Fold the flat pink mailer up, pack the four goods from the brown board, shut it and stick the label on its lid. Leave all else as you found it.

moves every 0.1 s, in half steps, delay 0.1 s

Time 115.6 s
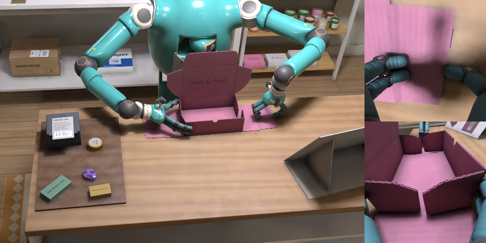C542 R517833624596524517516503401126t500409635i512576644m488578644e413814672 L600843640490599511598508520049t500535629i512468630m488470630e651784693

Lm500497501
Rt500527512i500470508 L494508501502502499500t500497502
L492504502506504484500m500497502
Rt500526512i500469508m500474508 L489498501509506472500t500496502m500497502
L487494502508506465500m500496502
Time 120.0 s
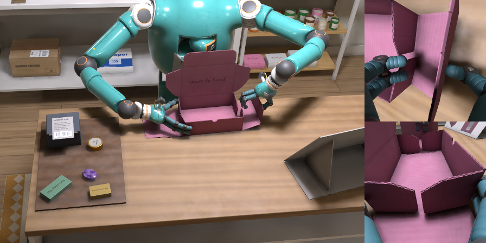C542 R517833623596524516516503401126t500405633i512573646m488575645e413814672 L580827637458590514589538526051t500537630i512468630m488469630e648783689

L449470491505504491500t500492498
L447484490505504482500
L445492491505506478500t500496500
L445500491505508473500t500498502
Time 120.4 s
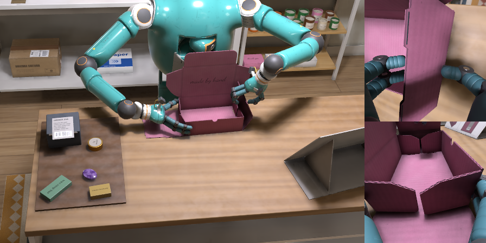C542 R516833623596524516516503401126t500405633i512572646m488574645e413814672 L570822635469593518593527525044t500530627i512468630m488468630e638780679

L452500492504506476500t500499502
L478486495501500497500t500500502
L504468500496496524500t500499501
L523458502492492535500
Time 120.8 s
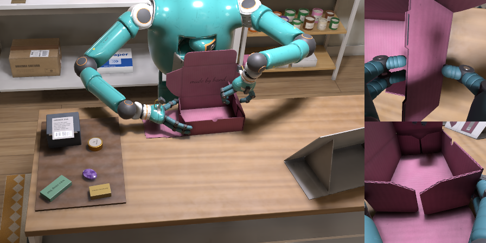C542 R516833623596524516516503401126t500405633i512572646m488574645e413814672 L564820634475595520595521523045t500531630i512468630m488468630e631778673

L532458502493490537500t500502500e561500553
Rt500528514m500483505 L546464504495490536500
L566474508494492534500
L591484514494492534500t500501499
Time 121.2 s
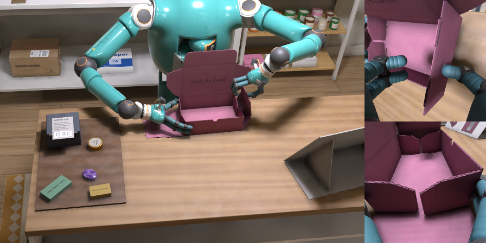C542 R517833624596524517516503401126t500405633i512572646m488574645e413814672 L574811636447584511583549528047t500532630i512468630m488468630e647779688

L605496516494492534500
L608512517494492529500t500501500e553504592
L603528517495494527500e540500583
L596544516496494524500
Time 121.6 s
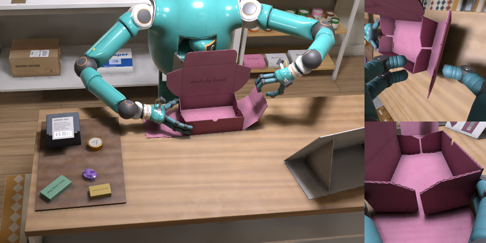C542 R517833624596524517516503401126t500405633i512572646m488574645e413814672 L596812639429570504568567530048t500533629i512468630m488468630e659781708

L585558515497494521500
Rt500529514m500484505 L544580519499496516500
L499586516499498512500
L453558509502500510500
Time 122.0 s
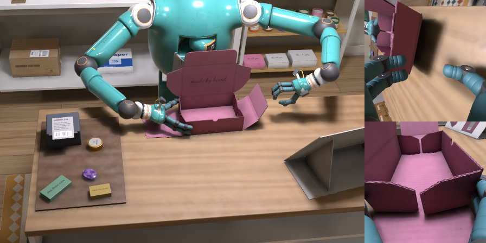C542 R517833624596524517517503401126t500405633i512572646m488574645e413814672 L606825643420561500558576531048t500533630i512468630m488468630e662784716

L426518502506498508500
L413496499509498509500e492512479
L415494498511498510500e491514476
L426494498517496512500e488520470
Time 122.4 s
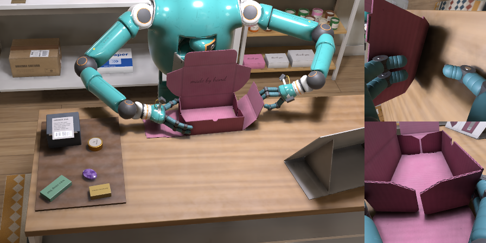C542 R517833624596524517517503401126t500405633i512573646m488575645e413814672 L588828643416554503551578536048t500533630i512468630m488468630e660790712

Rm500485505 L437494499523496511500e486522471
L445486495520500506500e484512466
L446476493514504498500e481502460
L445480491508508485500e475490448
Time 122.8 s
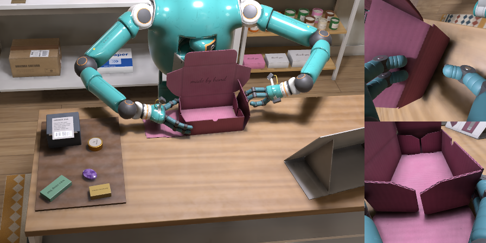C542 R517833624596524517517503401126t500405633i512573646m488575645e413814672 L577826643414549509547575546047t500533630i512468630m488469630e658793707

L447490492506514475500e467484436
L459500493507516468500m500498502e465480435
L467512496506518466500m500495504
L479518497506518466500m500494505
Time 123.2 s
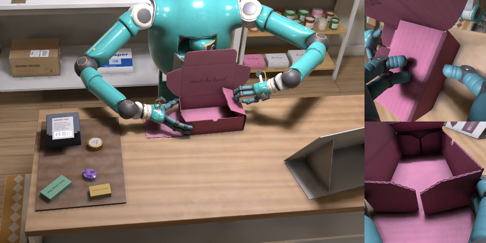C542 R517833624596524517517503401126t500406633i512573646m488575645e413814672 L568824641428566520567560543046t500533630i512468630m488471628e650789692

L488520499507516468500m500494504
Rt500529514m500486504 L496516500505510478500
Lm500497503
Lm500499502
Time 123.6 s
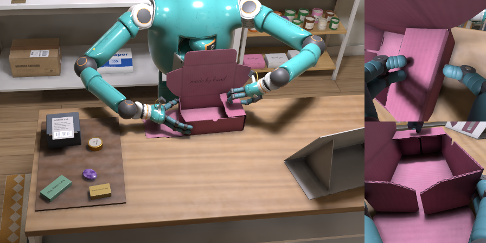C542 R517833624596524517517503401126t500406633i512573646m488575645e413814672 L566827641440575527578548539049t500533630i512468630m488465631e645787686

hold
L500506500503502496500t500496500i500504500m500501501
L495512503506506490500t500489500i500512500m500502500
L489518505511512481500
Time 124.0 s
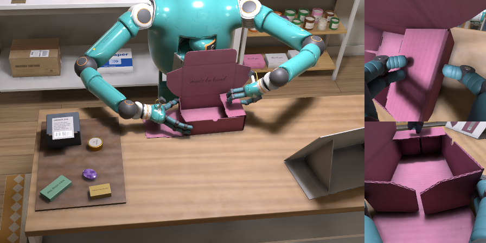C542 R517833624596524517517503401126t500406633i512573646m488575645e413814672 L566827642443577529580545539044t500530630i512472630m488465632e644787684

L492522506514514478500t500494500i500512500
L494524505516514477500t500498499i500499500m500506499
L498526505516514477500
L501524506514516478500t500497498i500498499m500507498
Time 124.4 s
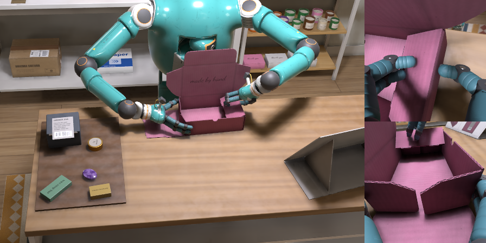C542 R517833624596524517517503401126t500406633i512573646m488575645e413814671 L565831643460581542590527534037t500526629i512478630m488466631e635786676

L504522505514516478500t500497499
L507522505513516476500m500505499
L509520505514516478500
L509518505515516480500
